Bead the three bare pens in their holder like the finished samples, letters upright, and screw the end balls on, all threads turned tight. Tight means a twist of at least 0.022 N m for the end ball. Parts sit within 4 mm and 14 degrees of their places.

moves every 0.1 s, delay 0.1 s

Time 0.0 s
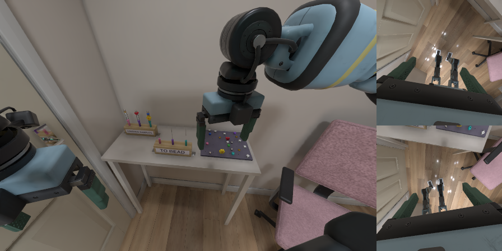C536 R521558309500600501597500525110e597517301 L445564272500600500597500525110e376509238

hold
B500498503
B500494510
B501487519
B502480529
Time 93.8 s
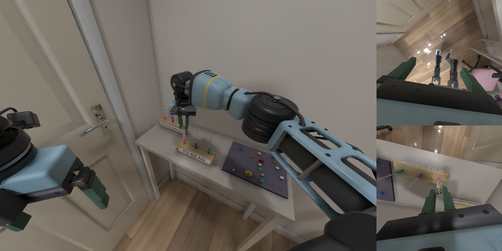C537 R496592372500600501401501488018e547542315 L446563273500600500597500525110e377508239

R500500500500444500500
R500500500500444500500
R500500500500444500500
R500500500500444500500
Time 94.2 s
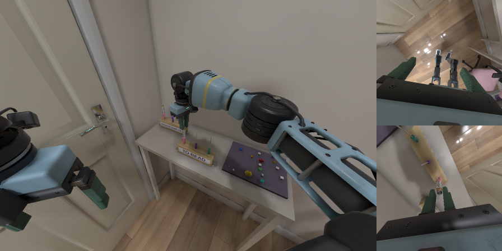C537 R495592372500600501442501418018e547542315 L446563273500600500597500525110e377508239

R500500500500444500500
R500501500500444500500
R500501500500444500500
R500500500501443500500
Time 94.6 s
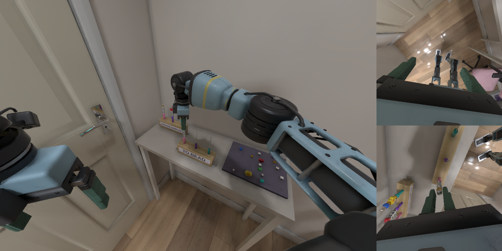C537 R495593372500600501522501402018e547543315 L446563273500600500597500525110e377508239

R500499500501444500500
R500500500500444500500
R500500500500444499500
R500500500500444499500
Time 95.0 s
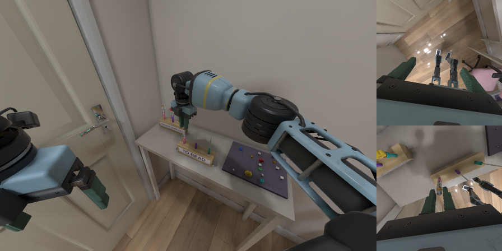C537 R495593372500600501587500450018e547543315 L446563273500600500597500525110e377508239

R500500500500444500500
R500500500500444500500
R500500500500444500500
R500500500500456500500
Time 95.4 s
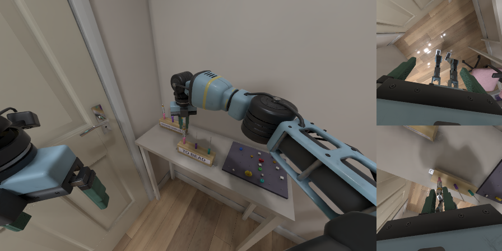C537 R496593372500600501595499531018e547543315 L446563273500600500597500525110e377508239

R500500500500479500500
R500500500500494500500
hold
hold
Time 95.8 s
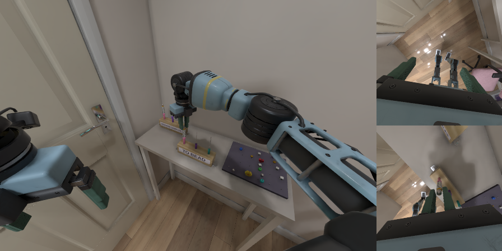C537 R495593372500600501582499557018e547543315 L446563273500600500597500525110e377508239

R500500500500500500496
hold
R500500500500500500496
hold
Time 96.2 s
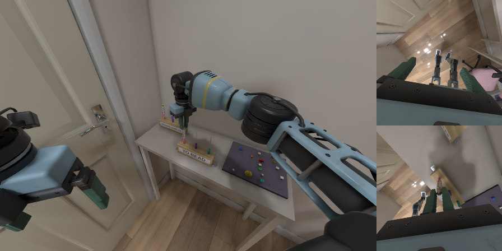C537 R495592372500600501582499558011e547543315 L446563273500600500597500525110e377508239

R500500500500501500497
hold
R500500500500512500500
R500500500500534500500
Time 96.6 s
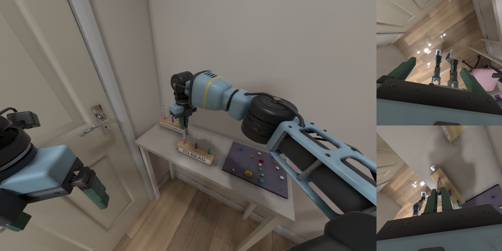C537 R495592372500600501586499551011e547543315 L446563273500600500597500525110e377508239

R500500500500550500500
R500500500500555500500
R500500500500556500500
R500500500500556500500
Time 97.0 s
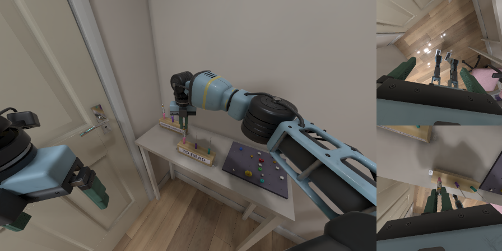C537 R495593372501600501594500466011e547543315 L446563273500600500597500525110e377508239

R500500500500557500500
R500500500500556501500
R500500500500556501500e502496500
R500500500500556500500
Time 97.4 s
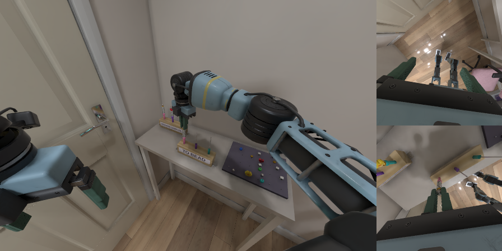C537 R496593372500600501548501412011e547542315 L446563273500600500597500525110e377508239

R500500500500556500500
R500500500500556500500
R500500501500556500500
R500500500500556500500
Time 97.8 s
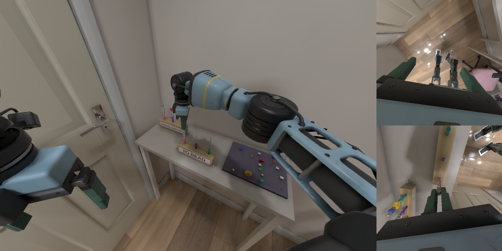C537 R495593372501600501467501406011e547542315 L446564273500600500597500525110e377508239

R500500500500556500500
R500500500500556500500
R500500500500556500500
R500500500500556500500
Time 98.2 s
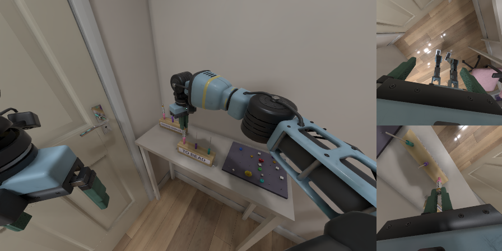C537 R495593372501600501408501461011e547542315 L446563273500600500597500525110e377508239

R500500500500556500500
R500500500500556500500
R500500500500556500500
R500500500500556500500
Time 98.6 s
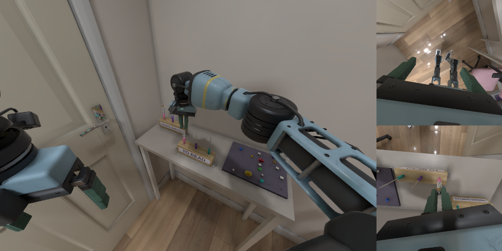C537 R495593372501600501409500542011e547542315 L446563273500600500597500525110e377508239

R500500500500556500500
R500500501500556500500
R500500501500556500500
R500500500500556500500
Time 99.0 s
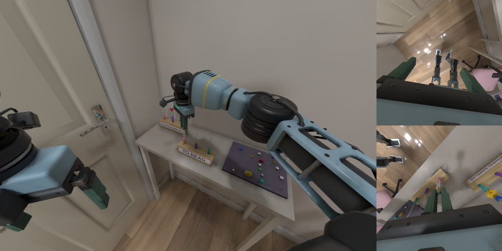C537 R495593372500600501470499595011e546542315 L446563273500600500597500525110e377508239

R500500500500556500500
R500500500500555500500
R500500500500543500500
R500500500500522500500
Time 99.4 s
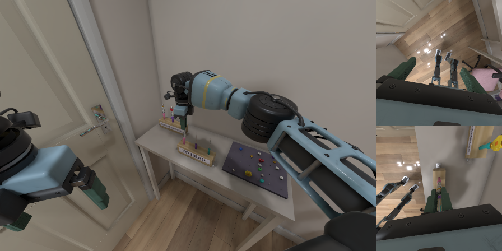C537 R495593372500600501547499588011e547542315 L446563273500600500597500525110e377508239

hold
hold
R500500500500500500507
hold
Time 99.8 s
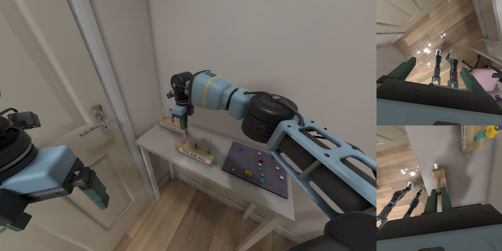C537 R495593372500600501549499587015e547542315 L446563273500600500597500525110e377508239

hold
hold
R500500500500496500500
R500500500500476500500
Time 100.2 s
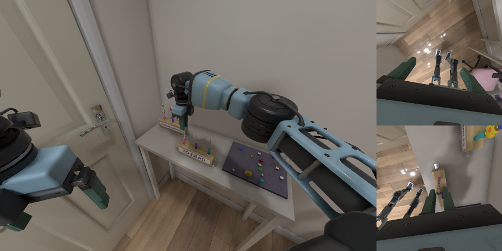C537 R495593372500600501547499588018e547542315 L446563273500600500597500525110e377508239

R500500500500456500500
R500500500500446500500
R500500500500444500500
R500500500500444500500
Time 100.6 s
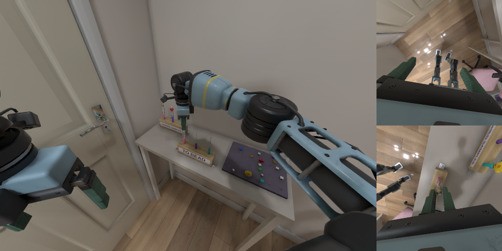C537 R495593372500600501476499597018e547542315 L446563273500600500597500525110e377508239

R500500500501444500500
R500500500501444500500
R500500500500444500500
R500500500500444500500
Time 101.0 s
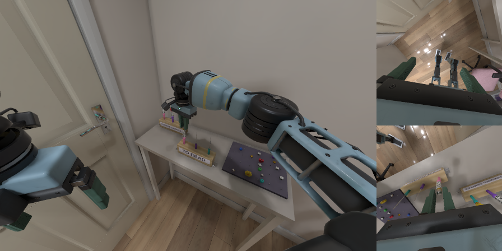C537 R496593372500600501412500548018e547542315 L446563273500600500597500525110e377508239

R500500500500444500500
R500500500500444500500
R500500500500444500500
R500500500500444500500
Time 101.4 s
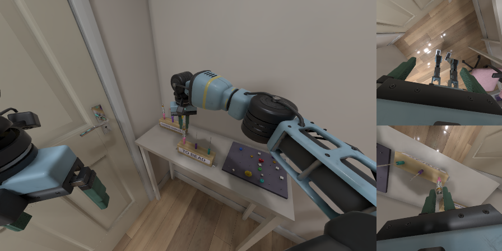C537 R495593372500600501406501467018e547542315 L446563273500600500597500525110e377508239

R500500500500444500500
R500500500500444500500
R500500500500444500500
R500500500500444500500
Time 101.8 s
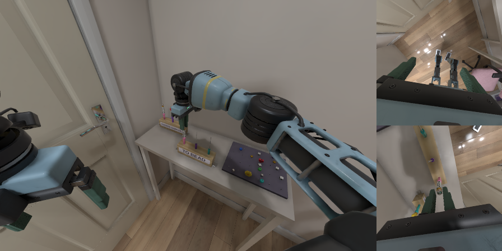C537 R495593372500600501471501404018e547543315 L446563273500600500597500525110e377508239

R500500500501444500500
R500500500501445500500
R500500500500444500500
R500500500500443500500
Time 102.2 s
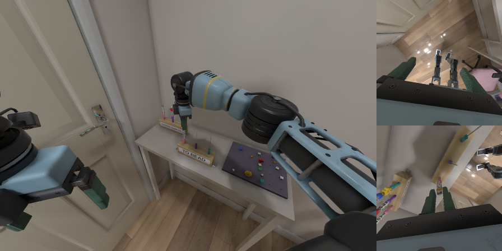C537 R496593372500600501541501409018e547543315 L446563273500600500597500525110e377508239

R500500500500444500500
R500500500500444499500
R500500500500444499500
R500500500500444500500
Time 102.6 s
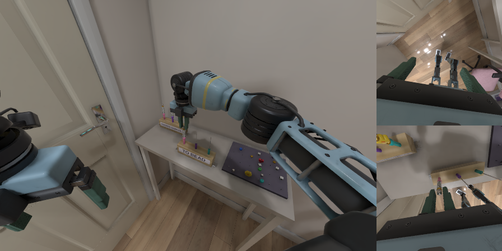C537 R495593372501600501595500470018e547543315 L446563273500600500597500525110e377508239

R500500500500444500500
R500500500500444500500
R500500500500448500500
R500500500500467500500
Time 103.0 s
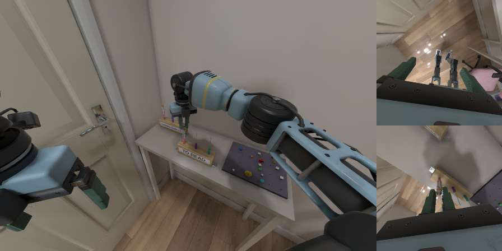C537 R495593372500600501588499548018e547543315 L446563273500600500597500525110e377508239

R500500500500488500500
hold
hold
R500500500500500500496
hold
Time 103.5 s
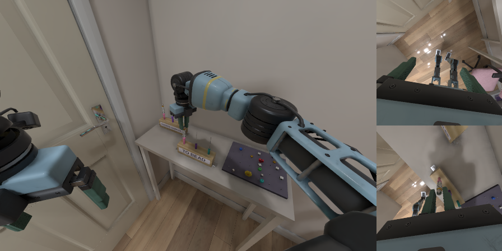C537 R495593372500600501582499557018e547543315 L446563273500600500597500525110e377508239

R500500500500500500496
hold
R500500500500500500497
hold
R500500500500504500500
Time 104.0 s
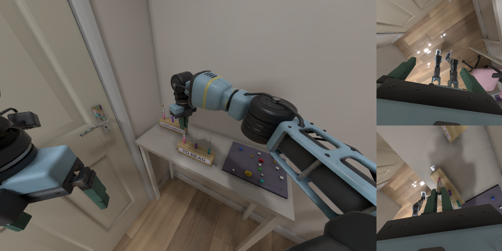C537 R495593372500600501582499558011e547543315 L446563273500600500597500525110e377508239

R500500500500523500500
R500500500500544500500
R500500500500554500500
R500500500500556500500
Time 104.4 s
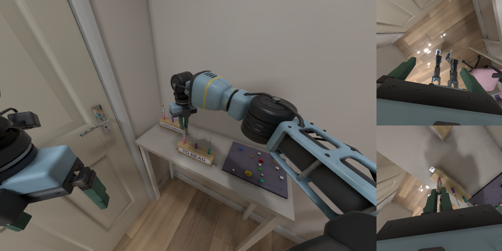C537 R495593372500600501598499518011e547543315 L446563273500600500597500525110e377508239

R500500500500556500500
R500500500500556500500
R500500500500556500500
R500500500500556500500
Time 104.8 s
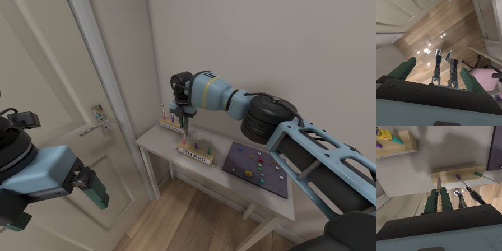C537 R495593372501600501579500439011e547543315 L446563273500600500597500525110e377508239

R500500500500556501500
R500500500500556501500
R500500500500556500500e500496500
R500500500500556500500
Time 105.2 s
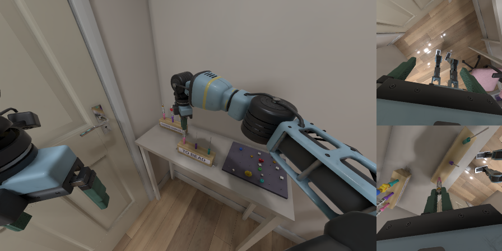C537 R496593372500600501508501400011e547543315 L446563273500600500597500525110e377508239

R500500500500557500500
R500500501500556500500
R500500501500555500500
R500500500500556500500
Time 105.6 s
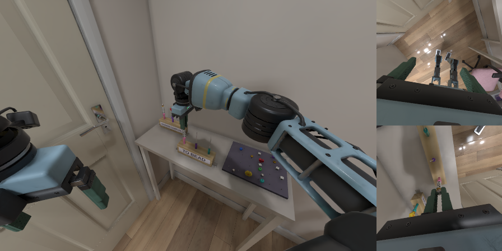C537 R496592372501600501432501427011e547542315 L446563273500600500597500525110e377508239

R500500500500556500500
R500500500500556500500
R500500500500556500500
R500500500500556500500
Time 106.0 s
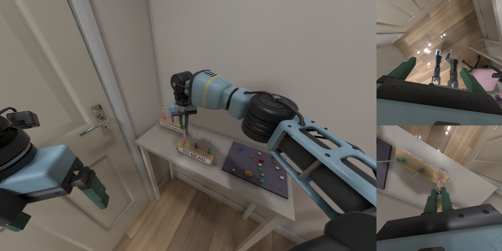C537 R495592372500600501400500501011e547542315 L446563273500600500597500525110e377508239

R500500500500556500500
R500500500500556500500
R500500500500556500500
R500500500500557500500
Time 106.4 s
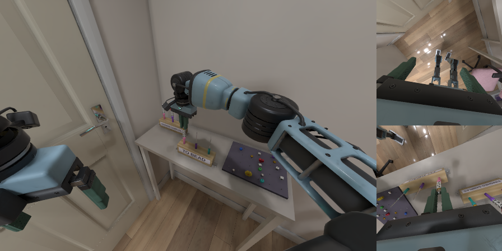C537 R495592372500600501433500575011e547542315 L446563273500600500597500525110e377508239

R500500500500557500500
R500500500500556500500
R500500500500556500500
R500500500500552500500
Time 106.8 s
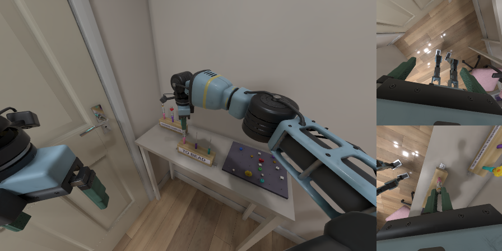C537 R495592372500600501511499599011e547542315 L446563273500600500597500525110e377508239

R500500500500532500500
R500500500500512500500
hold
hold
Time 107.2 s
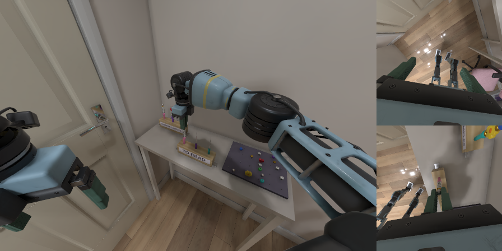C537 R495592372500600501549499587011e547542315 L446563273500600500597500525110e377508239

R500500500500499500507
hold
R500500500500496500500
R500500500500477500500
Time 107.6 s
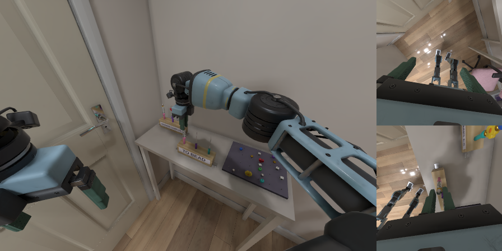C537 R496592372500600501548499588018e547542315 L446563273500600500597500525110e377508239

R500500500500456500500
R500500500500447500500
R500500500500445500500
R500500500500444500500
